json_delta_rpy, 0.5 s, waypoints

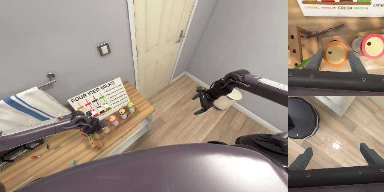R 387 -419 250, 9 25 -96, 94 -34 0, 110. L 397 248 138, 31 11 -95, 33 -94 0, 57. Base. Camera 126 -14 832, 57 -10 -82, -18 -98 0

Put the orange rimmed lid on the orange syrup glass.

{"right": {"position": {"x": -0.1, "y": -0.2, "z": 0.0}}, "left": {"position": {"x": 3.1, "y": 1.6, "z": -2.2}, "rotation": {"roll": -0.9, "pitch": 3.5, "yaw": 0.0}, "grip": 0.43}}
